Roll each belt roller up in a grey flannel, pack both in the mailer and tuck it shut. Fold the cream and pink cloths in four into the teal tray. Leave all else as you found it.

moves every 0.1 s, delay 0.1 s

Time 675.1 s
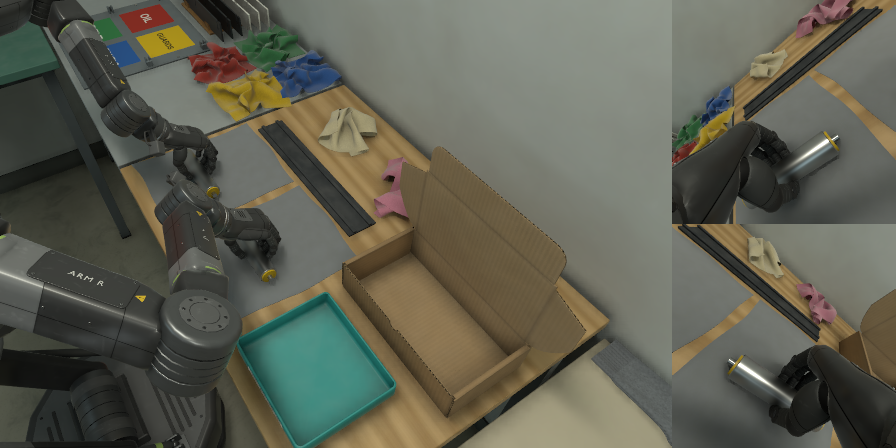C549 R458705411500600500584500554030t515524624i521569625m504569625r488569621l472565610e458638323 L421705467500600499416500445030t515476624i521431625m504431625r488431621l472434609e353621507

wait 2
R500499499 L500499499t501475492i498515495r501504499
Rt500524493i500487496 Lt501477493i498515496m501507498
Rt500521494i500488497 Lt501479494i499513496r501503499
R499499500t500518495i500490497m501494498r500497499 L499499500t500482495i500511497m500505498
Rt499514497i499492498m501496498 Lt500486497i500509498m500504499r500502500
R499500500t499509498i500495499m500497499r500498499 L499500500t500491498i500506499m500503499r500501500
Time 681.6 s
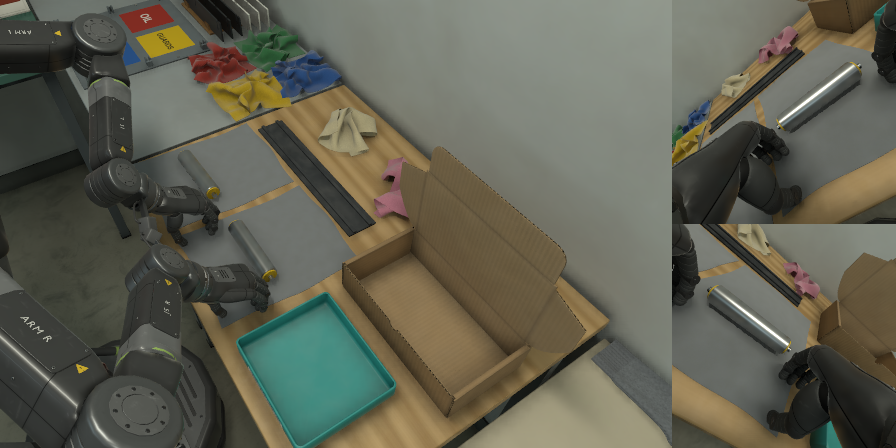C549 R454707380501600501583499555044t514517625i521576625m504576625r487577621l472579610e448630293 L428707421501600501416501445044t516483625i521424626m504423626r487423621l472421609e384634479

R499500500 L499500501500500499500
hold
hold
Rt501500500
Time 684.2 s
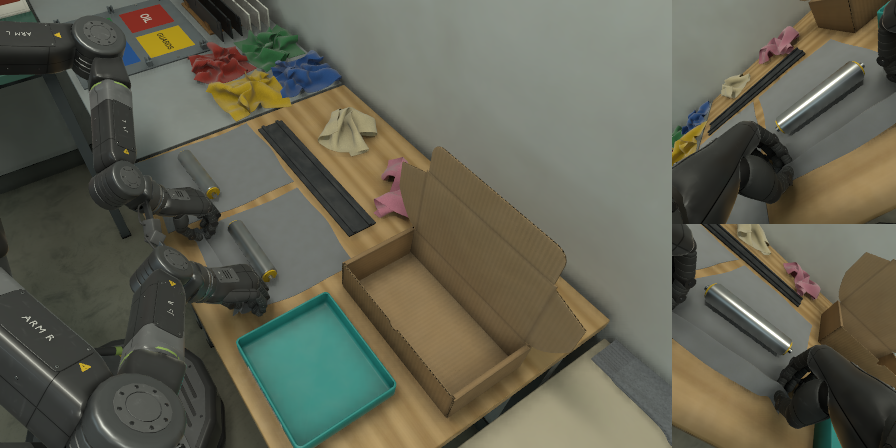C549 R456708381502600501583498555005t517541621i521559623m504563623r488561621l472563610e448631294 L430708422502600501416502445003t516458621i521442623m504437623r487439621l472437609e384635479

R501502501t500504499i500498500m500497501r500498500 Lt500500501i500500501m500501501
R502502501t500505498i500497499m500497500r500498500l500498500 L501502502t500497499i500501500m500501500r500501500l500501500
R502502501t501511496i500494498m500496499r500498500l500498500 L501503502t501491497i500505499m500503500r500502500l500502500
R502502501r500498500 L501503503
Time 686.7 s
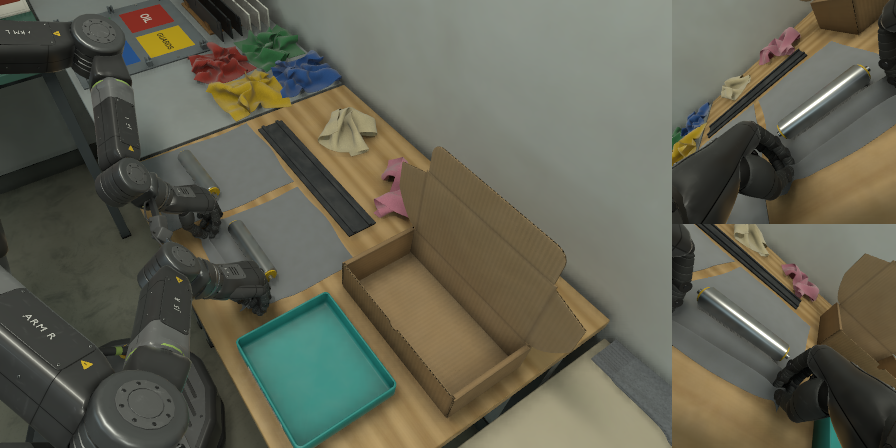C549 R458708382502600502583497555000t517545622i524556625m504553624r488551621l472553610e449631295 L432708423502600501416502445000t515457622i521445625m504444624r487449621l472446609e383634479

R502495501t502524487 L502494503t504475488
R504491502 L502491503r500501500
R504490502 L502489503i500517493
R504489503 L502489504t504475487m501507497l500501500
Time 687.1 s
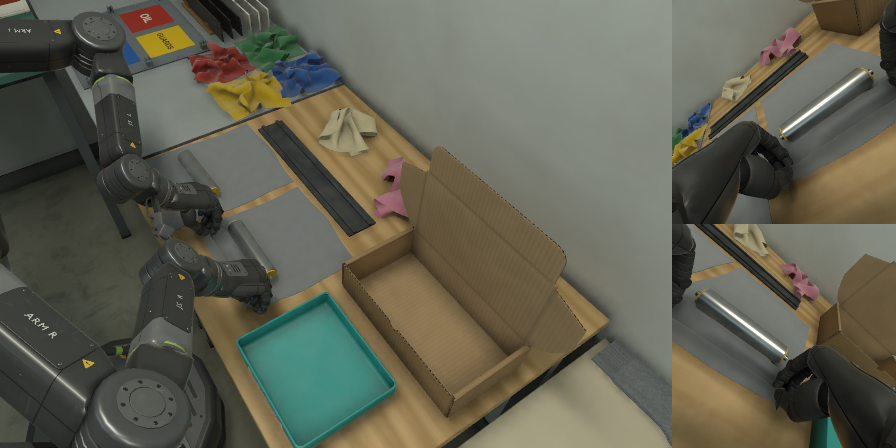C549 R460705383502600501583498555000t517545622i524556625m504553624r488550621l472552610e449630295 L433705424501600501416502445000t515456622i520444625m504446624r487449621l472447609e383633480

R504490503 L503490504i499518492r500501500
R505490504 L504491505i497519492
R506491505 L506491505l500501500
R507492505 L507491506
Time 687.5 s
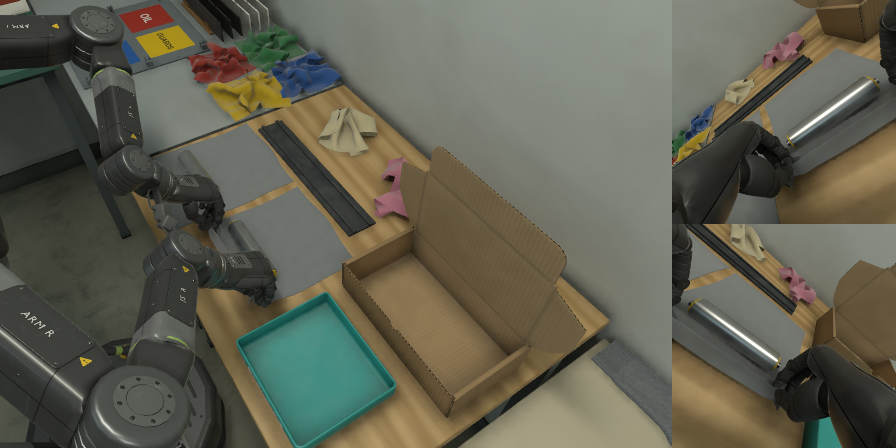C549 R462702384502600501583498555000t517545622i524556625m504553624r488550621l472552610e450628296 L435702426501600501416502445000t514455622i519443626m504449623r487450621l472448609e383630481

R508493505 L508493506
R508494506 L508495507e501493502
R509496506 L508497507e501494501
R509498506 L508498507e501495501
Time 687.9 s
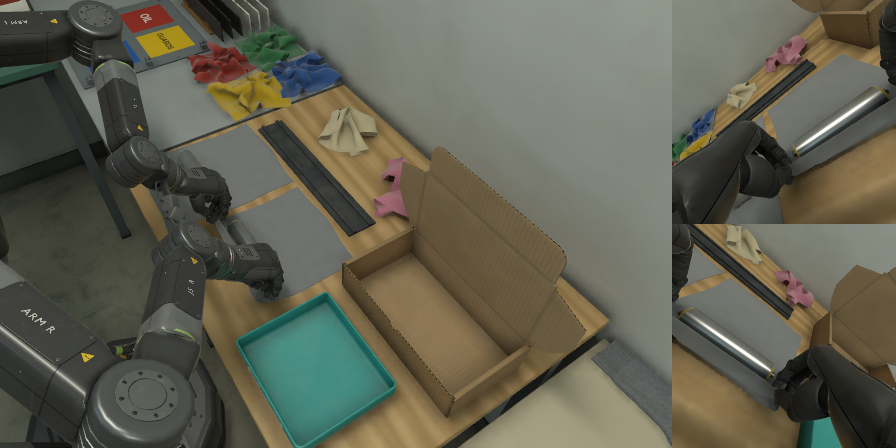C549 R466699387502600501583498555000t517545622i524556625m504553624r488550621l472552610e451628297 L439699428501600501416502445000t514455622i517443626m504449623r487450621l472449609e384628482

R510499507 L509499508
R509499507 L509499508
R509498507 L509499507
R508499506 L507499507
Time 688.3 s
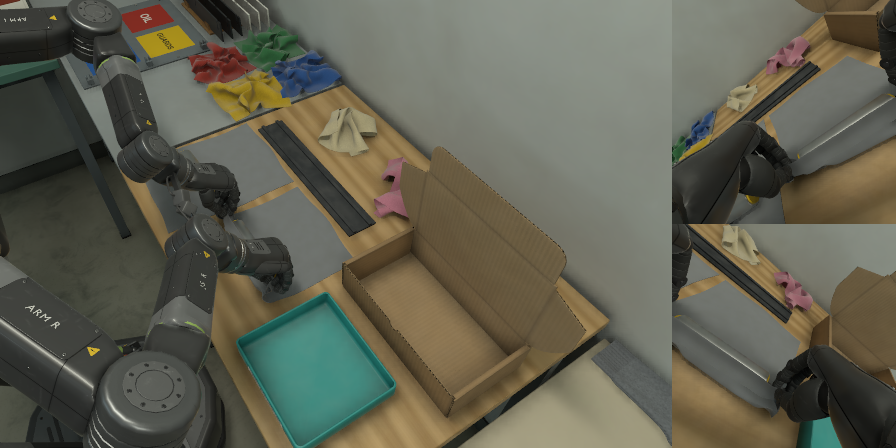C549 R470699389501600501583498555000t517545622i524556625m504553624r488550621l472552610e453628300 L443699431501600501416502445000t514455622i517443626m504449623r487450621l472449609e384627482

R506499504 L505499505
R504499503 L504499504
Lr500501500
hold
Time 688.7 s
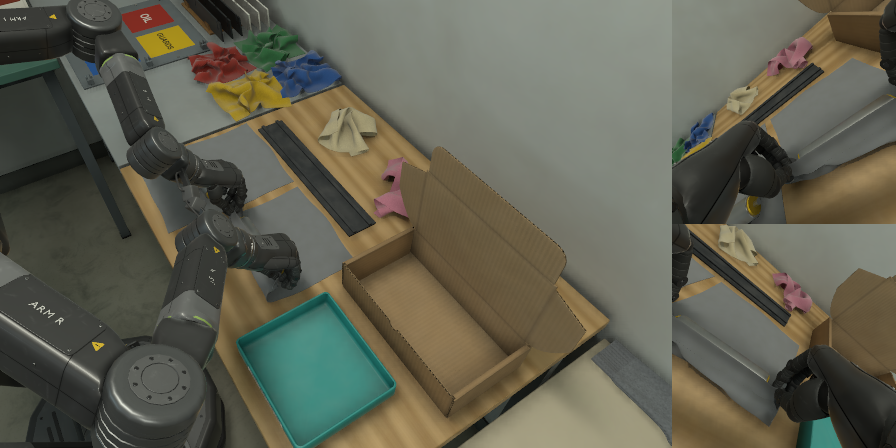C549 R473699391501600501583498555000t517545622i524556625m504553624r488550621l472552610e453628301 L446699433501600501416502445000t514455622i517443626m504449623r487450621l472449609e384627483

hold
R501499501 L500499502
R503498503 L502499503
R505498505 L505499505
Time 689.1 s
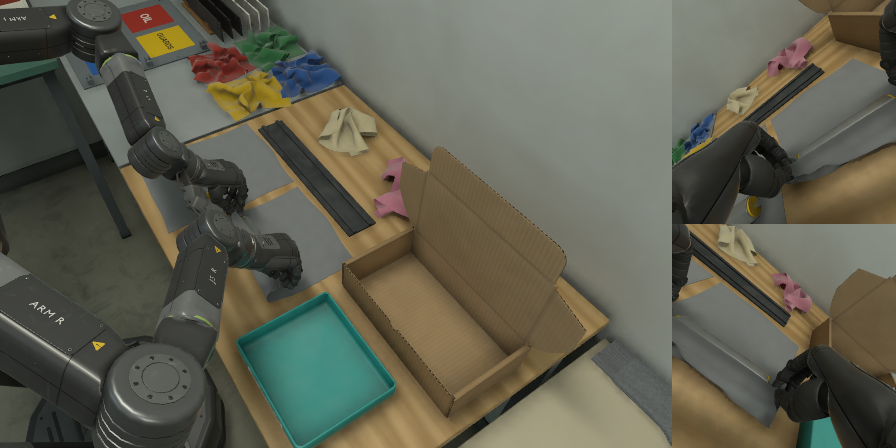C549 R473699391502600501583498555000t517545622i524556625m504553624r488550621l472552610e454629301 L446699433501600501416502445000t514455622i517443626m504449623r487451621l472449609e384627483

R506498506 L506500505
R507498506 L506500505
R506499505e503498505 L506499505
R505500504e503497505 L506500505
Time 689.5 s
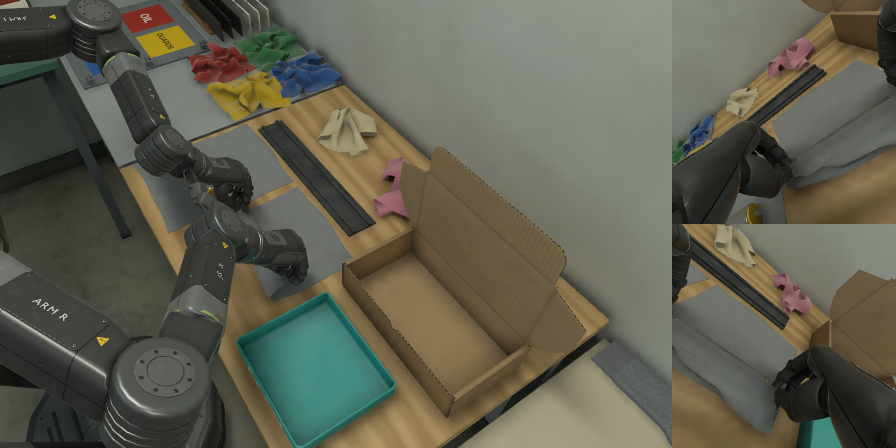C549 R476699394502600501583498555000t517545622i524556625m504553624r488550621l472552610e455628304 L449699435501600501416502445000t514455622i517443626m504449623r487451621l472449609e384627482

R505501504 L505501504
R505502504 L504503504
R505504504 L504504504
R504504503 L503504504
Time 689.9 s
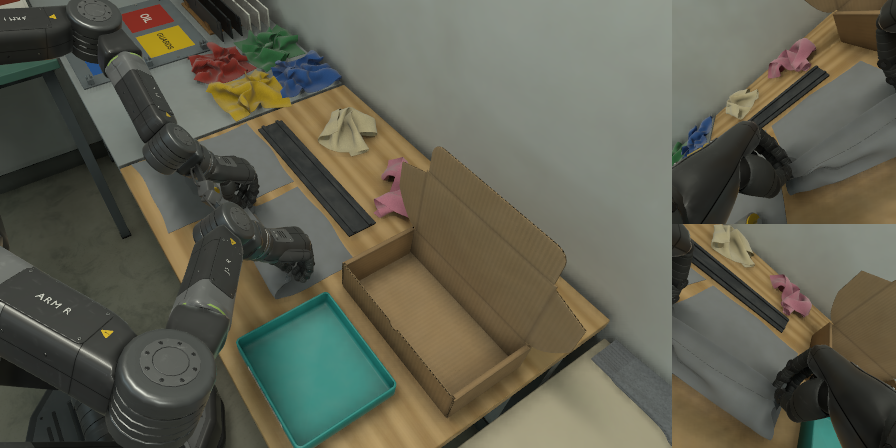C549 R479700396502600501583498555000t517545622i524556625m504553624r488550621l472552610e456629306 L452700436501600501416502445000t514454622i517443626m504449624r487451621l472449609e384627482

R502503501 L502504503
R501502500 Lt505476488
L499502502
hold
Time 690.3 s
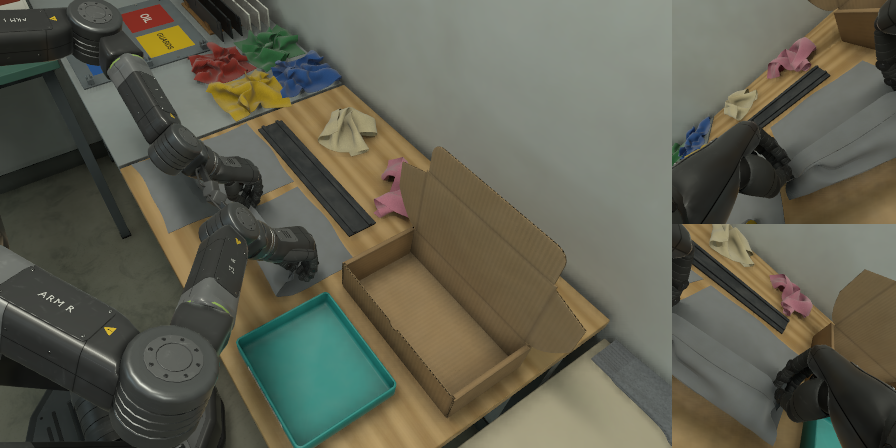C549 R480701397502600501583498555000t517546622i524556625m504553624r488550621l472552610e456629307 L453701437502600501416502445000t514454622i517443626m504449624r487451621l472449609e384628482

Rt502523488 Lt505476487
hold
hold
R499498499i495482493 L499498502
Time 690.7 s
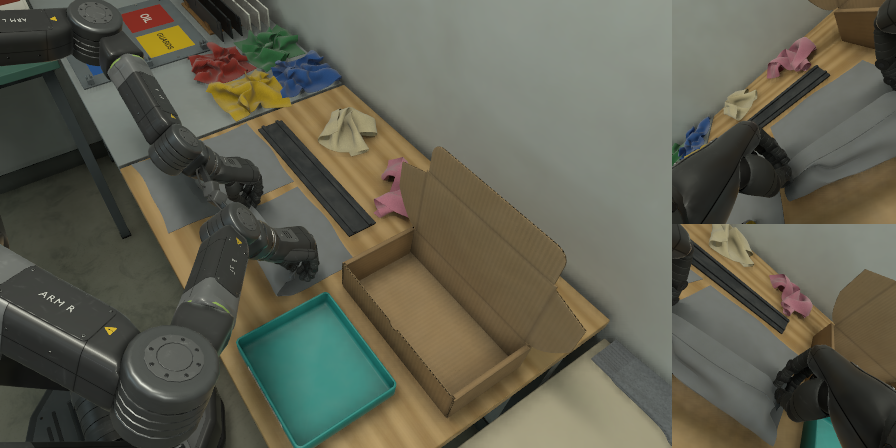C549 R480701397502600501583498555000t517546622i524556625m504553624r488550621l472552610e456629307 L453701437502600501416502445000t513454622i517442626m504451623r487451621l472449609e384628482

R500496500 L501496503
R502495501t503523488i497482492m501493497 L502495504
R503496502i500481492m501492497l501499500 L503495504
R504498503t504524488r500499500 L505497505e502496499
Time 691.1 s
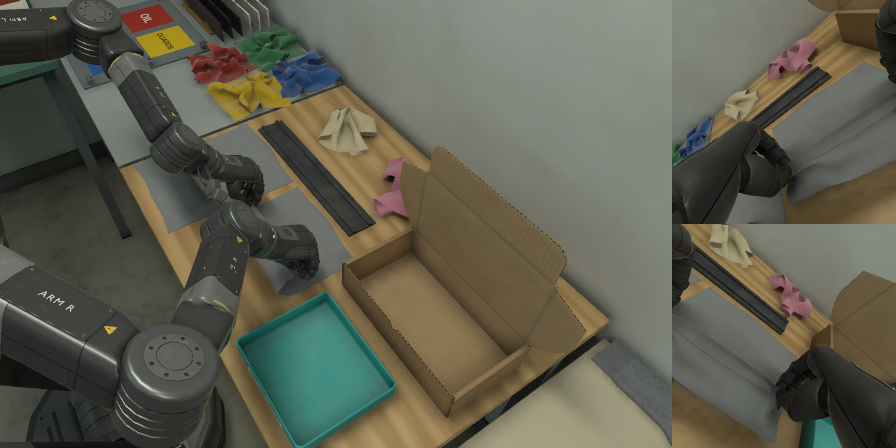C549 R481700397502600501583498555000t516546622i522557626m504554625r488550621l472552610e456629307 L454700438501600501416502445000t514454622i517442626m504450623r487451621l472449609e384627482

R506499505 L507498506e503496498
R507500505 L507500506
R506500505t503524487i498480491 L506501506
R504502504 L503502504
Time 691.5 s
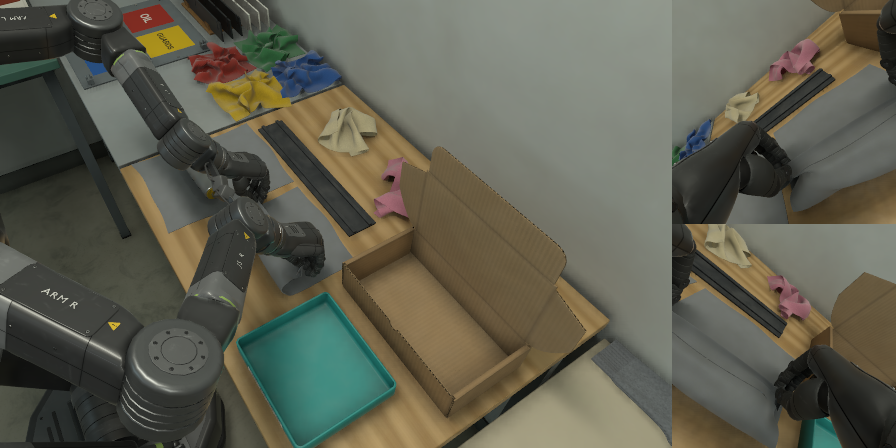C549 R484700399501600501583498555000t516547622i521557626m504554625r488549621l473551610e457629309 L458700440501600501416502445000t514454622i517442626m504450623r487451621l472449609e385626481

R502503502 L501503502
R501504500 L500504501
R500504500 L500505502
R500504500 L499504502
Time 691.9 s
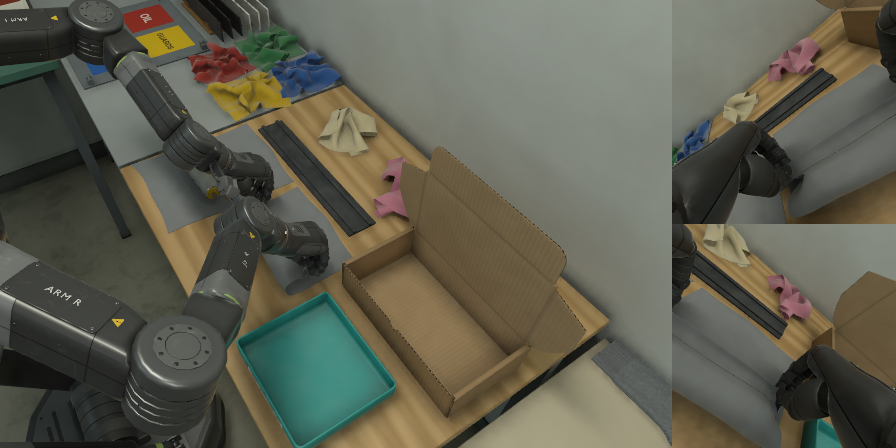C549 R485702400501600501583498555000t514547622i519557626m504554625r488549621l473551610e457630310 L459702440501600501416502445000t514454622i517442626m504450623r487451621l472449609e385627481

R500503500 L499503502
hold
hold
R499499499
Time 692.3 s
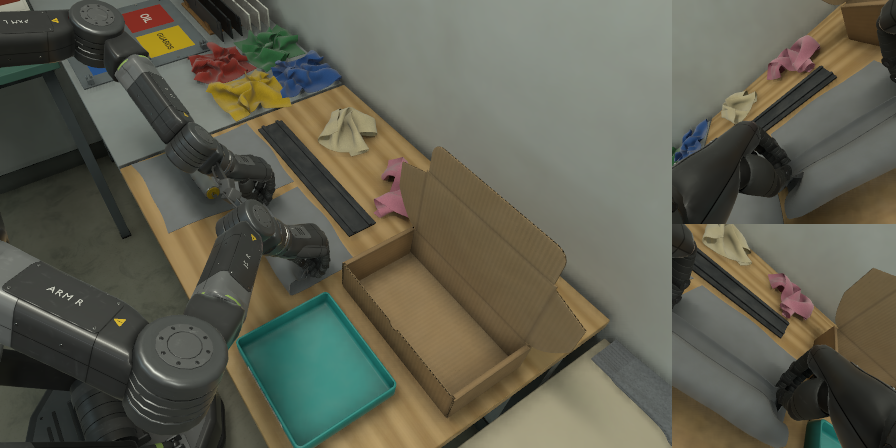C549 R485703400502600501583498555000t514547622i519557626m504554625r488549621l473551610e457631311 L459703441501600501416502445000t514454622i517442626m504450623r487451621l472449609e385628480

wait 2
R499500500 L498500500
R498502500 L498502499
R498503501 L498503498
R497503501 L498503497
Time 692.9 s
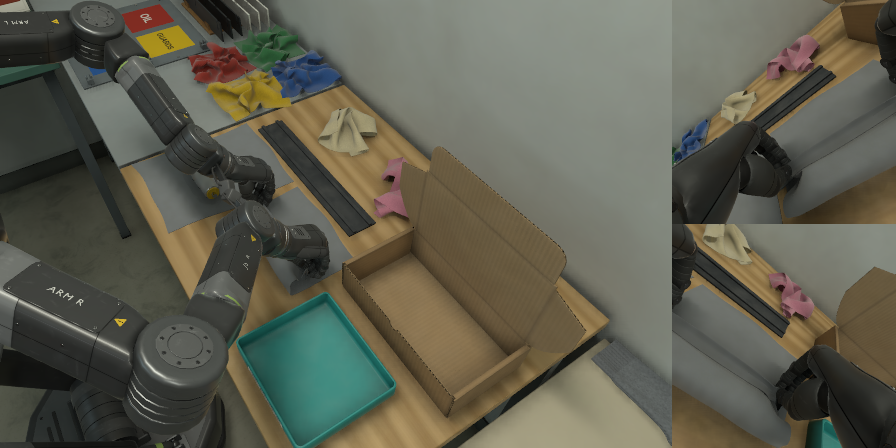C549 R485704400502600501584498555000t514547622i519557626m504554626r488549621l473551610e457631311 L459704440501600501416502445000t514454622i517442626m504450623r487451621l472449609e385629480

R496503500m501491495 L497503497
R495504499 L496503498
R495503498 L495503498
R496502498 L495503498
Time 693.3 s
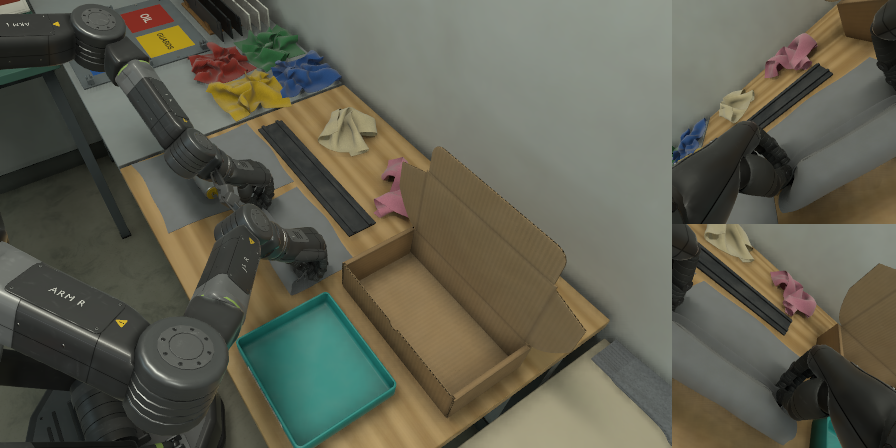C549 R484706400502600501583498555000t514547622i518557626m503554625r488549621l473551610e457632311 L458706439501600501416502445000t514454622i517442626m504450623r487451621l472449609e385630479

hold
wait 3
L499500501t505477488
R499498501t504519490i501482493m501493496r500501500l499501500 Lt504481491i503519493m500502500r500499500l500499500
R500498502t502505497i502491496m501499498r500506500l499505500 L500500501t502495497i503511496m500497501r500494500l500495500
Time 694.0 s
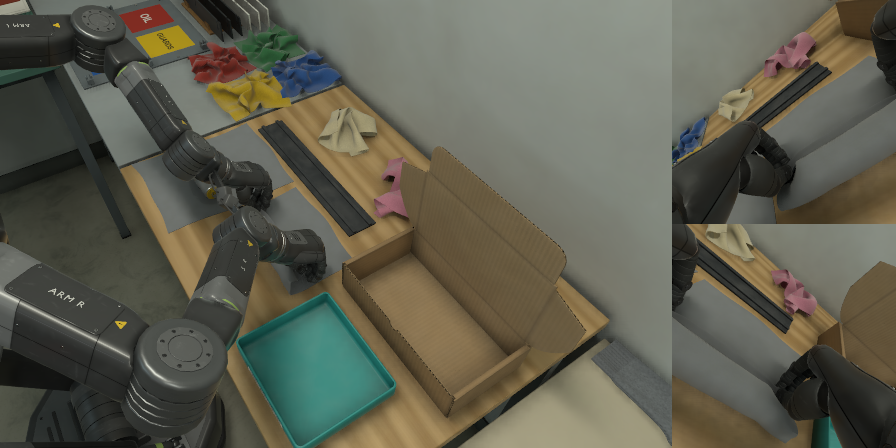C549 R484706399502600501583498555000t514547622i518557626m503554625r488549621l473551610e457632311 L458706439501600501416502445000t514454622i517442626m504450622r487451621l472449609e385630479

Rt501493502i502498499m501502500r500508500l499507500 L501499501t501507502i502502499m500493502r500492500l500493500
R500499502t501486502i502503499m501507500l500511500 L501499501t499514502i501497499m500492501r500490500l500490500
R501499502t500488503i501500499m500505500r500505500l500506500 L501499501t499511503i501499499m500494502r500495500l500495500
R501498502t500487502i501506500m500508500r500508500l500506500 L501499501t500515502i501494500m500492501r500493500l500493500
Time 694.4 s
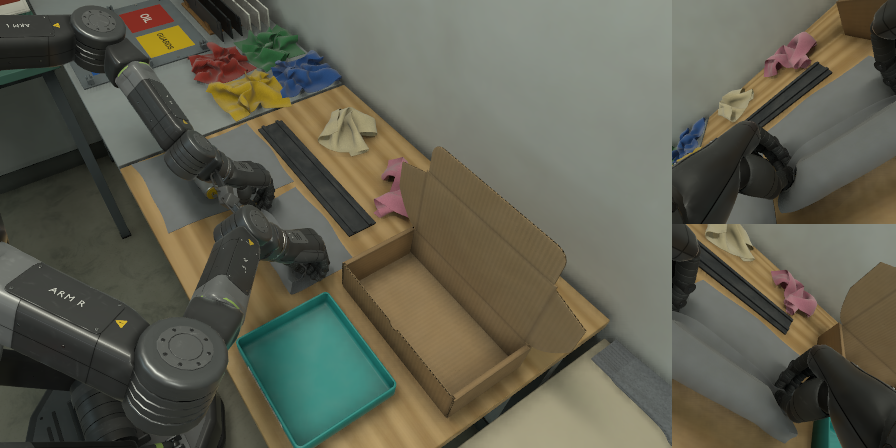C549 R484706400502600501583498555005t515538623i521558625m504558625r488556621l472560610e457632311 L458706439501600501416502445004t515462623i521442625m504443624r487442621l472440609e385630479

R500498502t500496501i500503500m500503500r500505500l500503500 L501499501i500497500m500496500r500497500l500497500
R500498502t500495500i500506500m500505500r500507500l501506500 L500499502t500513500i500494500m500494500r500494500l500493500
Rt500499500i500502500m500501500r500503500l501503500 L500499502i500498500m500498500r500497500l500497500
R500497501t500495499i500505500m500504500r500505500l500505500 Lt500510500i500495500m500495500r500495500l500495500
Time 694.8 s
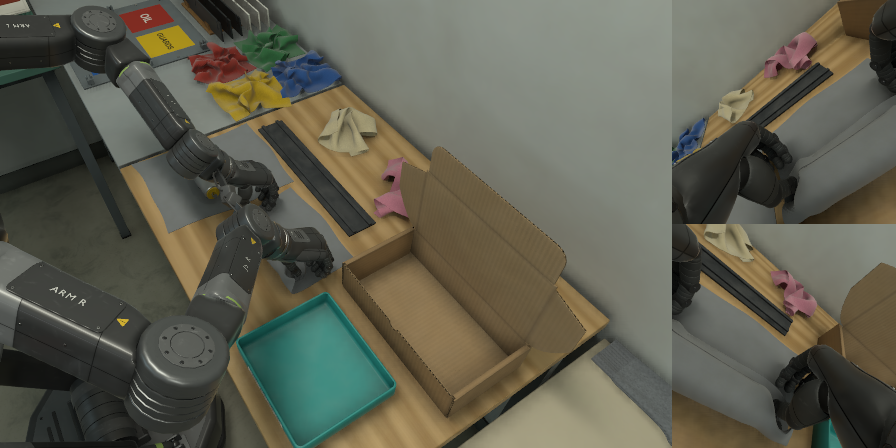C549 R485706401502600501583498555018t515530625i521563625m504564625r488564621l472566610e457632312 L459706440501600501416502445022t515474624i521436625m504437625r487436621l472434609e385630479

R500496500t500498500i500502500m500502500r500502500l500502500 L499497501t501507500m500496500r500496500l500496500
R501493500t500495500i500505500m500505500r500504500l500505500 L499494502t501507500i500496500m500495500r500495500l500496500
R500491500t500497500i500503500m500503500l500503500 L499491503t501506500i500496500m500495500r500495500l500495500e501493502
R500487500t500496500i500504500m500504500r500504500l500505500 L498487503t500499500e500490504
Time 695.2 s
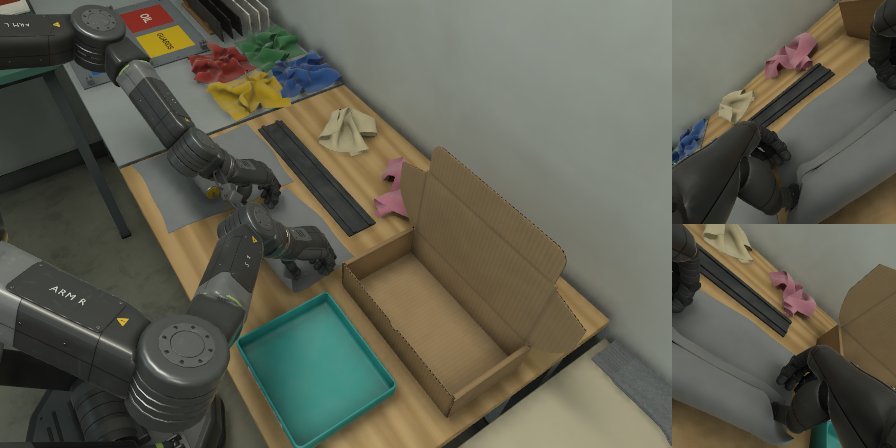C549 R486705401502600501583498555026t515526624i521568625m504568625r487568621l473570610e457631311 L460705441501600501416502445035t515482624i521432625m504432625r487431621l472429609e385629480

R500485500l500502500 L498484503i500496500m500496500r500497500l500496500e499490505
R501482500t500496500i500504500m500504500r500504500l500504500 L498482504t500496500e499489505
R501482499 L498482504t500499500i500496500m500497500r500497500l500497500
R500482499t500496500i500504500m500504500r500504500l500504500 L498482503
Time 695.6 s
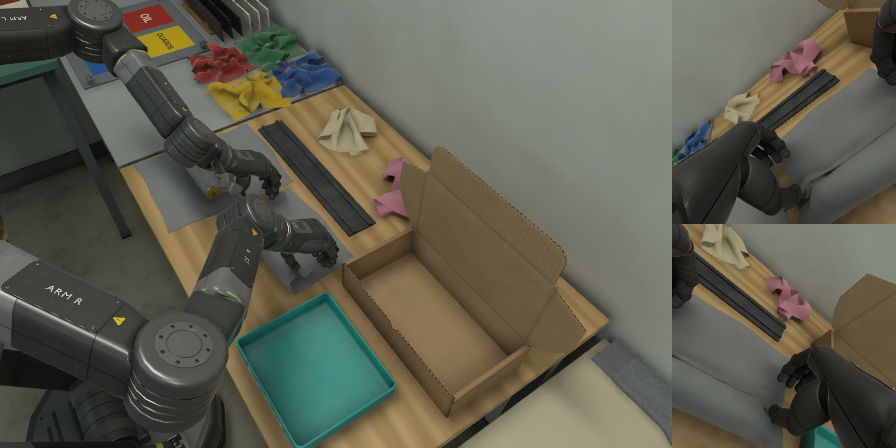C549 R486698401502600501583498555034t515523624i521572625m504572625r487572621l473574610e458628310 L459699442501600501416502445038t515480624i521428625m504427625r487427621l472425609e384624482

R500483499m500502500 L498483502t500503500i500497500m500497500r500496500l501497500
R500486500t500496500i500503500m500503500r500503500l500503500 L498486502i500498500
R500490500 L499490502
R499494500 L499494502l500499500
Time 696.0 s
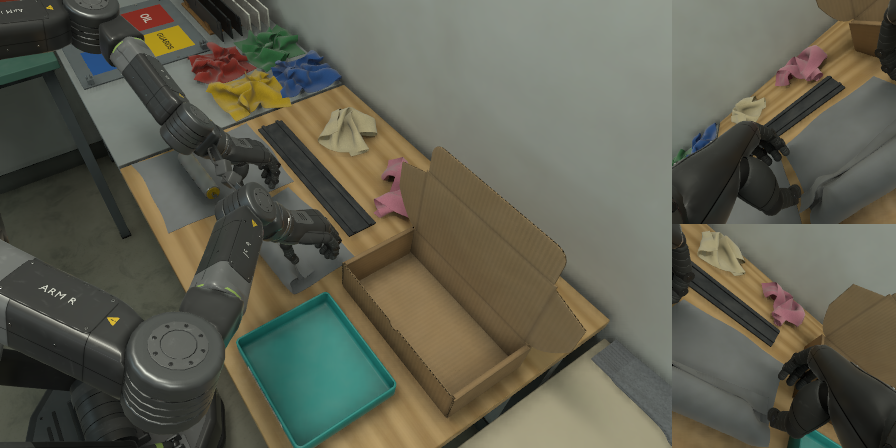C549 R487693400502600501583498555042t515519624i521575625m504575625r487576621l473578610e458626309 L459693443501600501416502445043t515482624i521424625m504424625r487423621l473422609e384622484

hold
hold
hold
R494498502501500499500t500497500i500503500m500503500r500503500l500503500e501498501 L491499504
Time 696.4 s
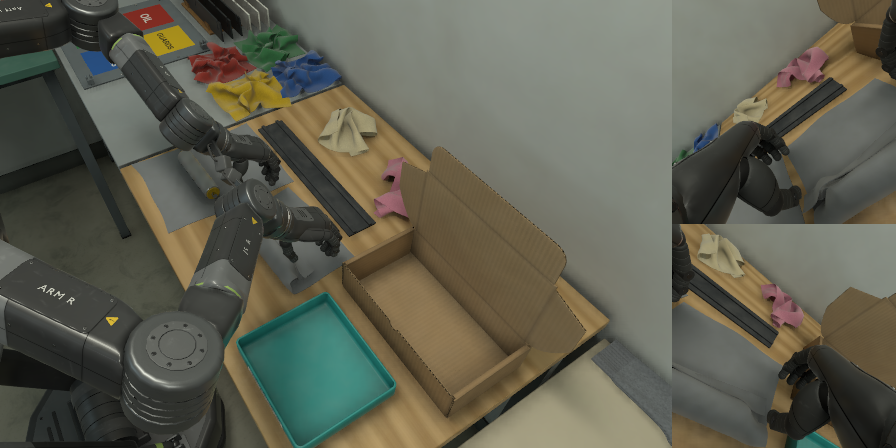C549 R487692400502600501583498555044t515517624i521576625m504576625r487576621l472578610e458626309 L459692443501600501416502445044t515483624i521424625m504424625r487423621l473421609e384621484

R489497503502500498500 L482498509
R484496505502500497500t500495500i500505500m500505500r500505500l500505499 L473498514e484496518
R480496506502499496500t501498500i499502500m500502500r500502500l500502499 L468497517e480494521
R477496507503499495500t501495500i499505500m500505500r500505500l500505500 L464497519e475494524
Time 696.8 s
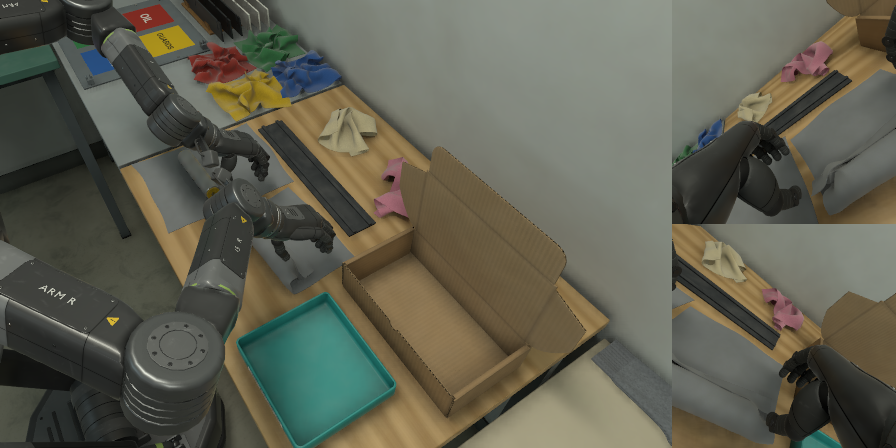C549 R482691402506600504583493555052t515513624i521580625m504581625r487581621l472583609e458626309 L450691448502600501416502445044t515483624i521424625m504424625r487423621l473421609e377620491

R476496506503499495500t500498500i500502500m500502500r500502500l500502500 L462498520e472496524
R475496506503499495500t500494500i500506500m500506500r500506500l501502501 L460498521e469495524
R476497506503499495500t500498500i500502500m500502500r500502500l500501500 L460498521
R476497505504499495500t500494500i500506500m500506500r500506500l500504500 L461498520
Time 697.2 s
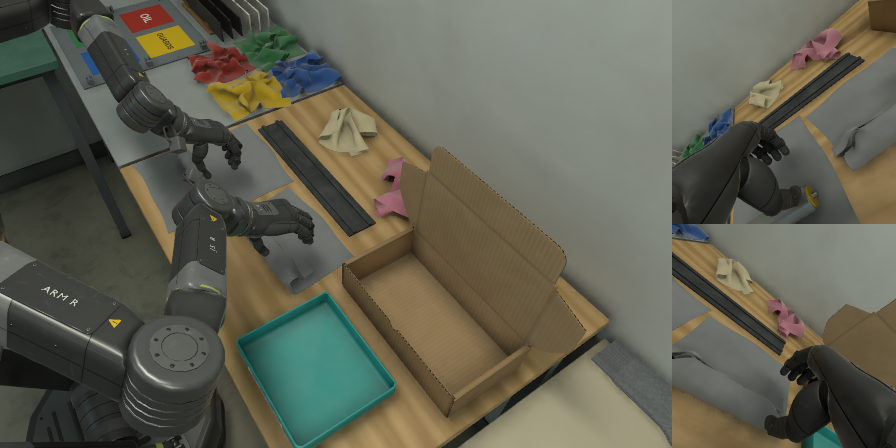C549 R472690405513599509582484556062t515509624i521585625m504585625r487586621l473586610e457629309 L434691457502600501416502445044t515483624i521424625m504424625r487423621l473421609e364618501

R477498504504499495500t500498500i500501500m500501500r500502500 L463499519
R478500503503499494500t500493500i500506500m500506500r500507500l500507498 L464501518
R479502502504499494500t500498500i500502500m500502500r500502500l500502499 L465502518e465496515
R478503501505499493500t500493500i500507500m500507500r500507500l500506498 L463505519e463496513
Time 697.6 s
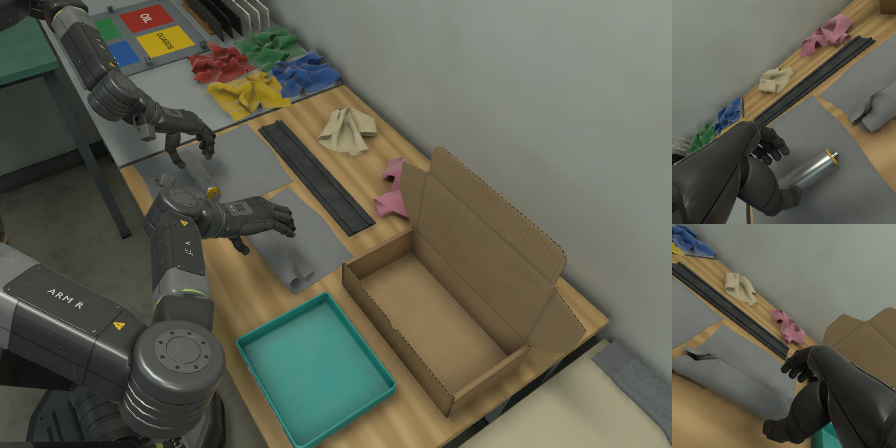C549 R464690406521597515579475556072t515504624i521590625m504590625r487591622l472592608e456634310 L419691465502600501416502445044t515483624i521424625m504424625r487423621l473421609e349617509

R478504501505499493500t500498500i500502500m500502500r500501500l500502499 L462507519
R478506501505499493500t500493500i500507500m500507500r500506500l500506498 L462508519
R479507500506499492500t500498500i500502500m500502500r500502500l500502499 L464509518
R480506500505498493500t500493500i500507500m500507500r500507500l500505498e494514503 L468509516
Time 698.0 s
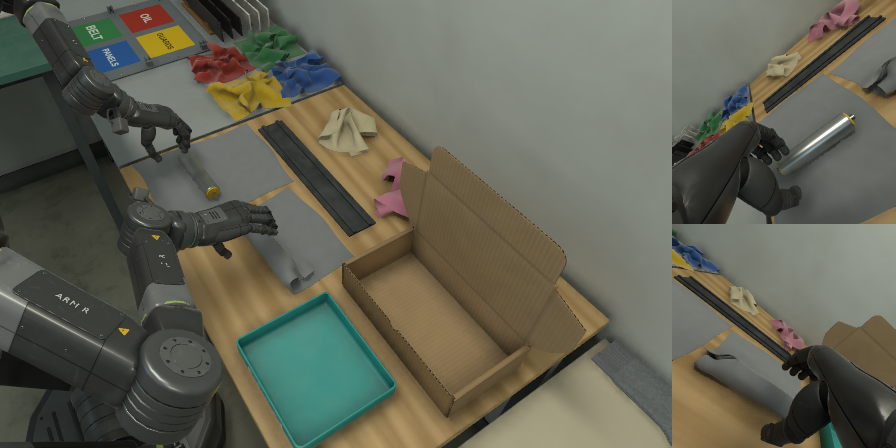C549 R455692407531592522575462554083t515498624i521596625m504596625r487596622l472597606e453641311 L403695472502600501416502445044t515483624i521424625m504424625r487423621l473421609e331618513

R483505500505499494500t500497500i500502500m500502500r500503500l500502499e495512503 L472508514
R487505499504499495500t500493499i500507499m500507500r500507500l500505497e495511503 L477507511
R490504499503499496500t500493499i500506499m500508500r500507500l500505497 L484505508
Ri500506499 L491502504
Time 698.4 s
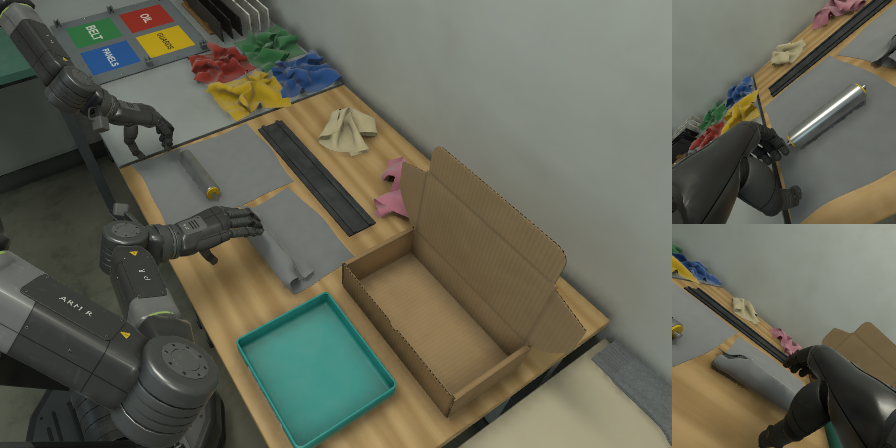C549 R449694407537588528571453553096t515491624i521604625m504603625r487603622l472602603e451646312 L393698478502600501416502445044t515483624i521424625m504424625r487423621l473421609e319618513

Rl500501500
Rr500501500
Rl500501500
R500500500
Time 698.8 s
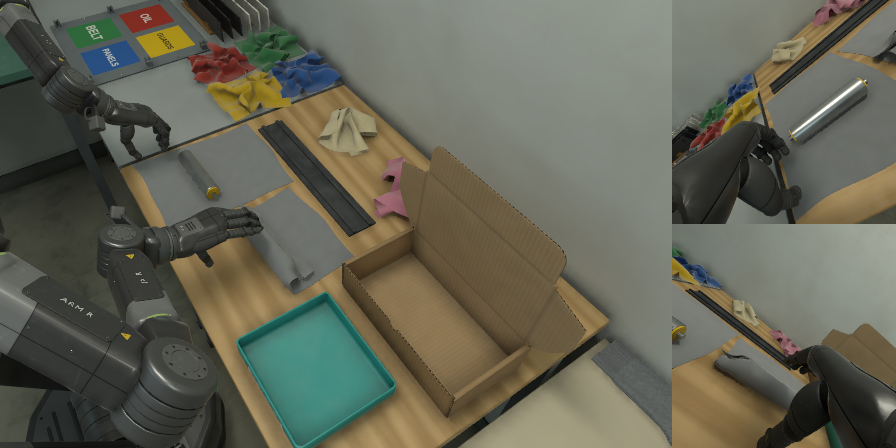C549 R449694407538588529570453553096t515488623i521606624m504606625r487607622l472603603e451646312 L393698478502600501416502445044t515483624i521424625m504424625r487423621l473421609e318618513

hold
hold
L501499499
hold
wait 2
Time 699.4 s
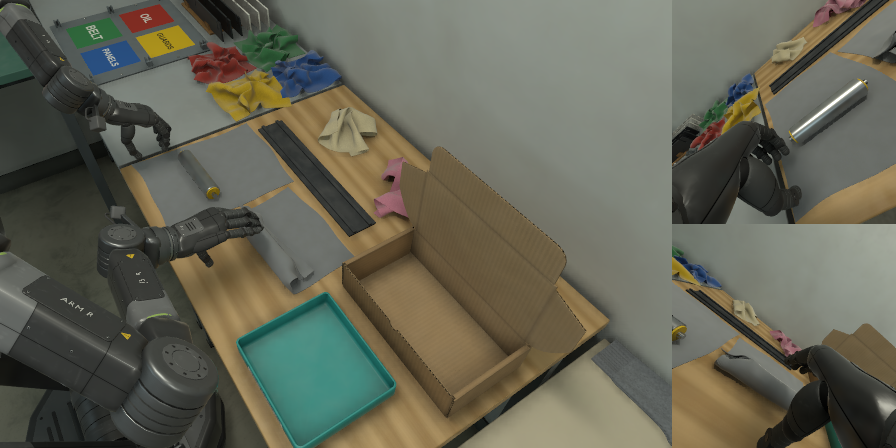C549 R449694407538588529570453553096t515488623i521606624m504606625r487607622l472603603e451646312 L393698478502600501416502445044t515483624i521424625m504424625r487423621l473421609e318618513

Rt505503501i500502499
Rt532521502i501513494m500508499r500503499
Rt556552490i503523488m501522494r499512496l497504498
Rt554579470i505534476m501535486r498521490l493511492
Rt519589454i504525480m501532484r496530481l490516486
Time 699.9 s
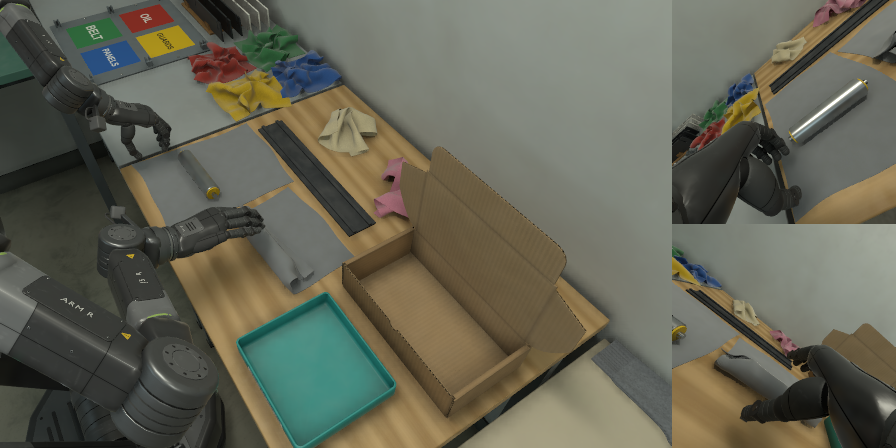C549 R449694407538588529570453553079t570534615i524627613m504628620r486618618l470607601e451646312 L393698478502600501416502445044t515483624i521424625m504424625r487423621l473421609e318618513

Rt486569460m500521486l491516485
Rt477539476m500512489r498511491l494511489
Rt486515491i501504495m500507493r499507493
Rt494505498r499505495l499502497
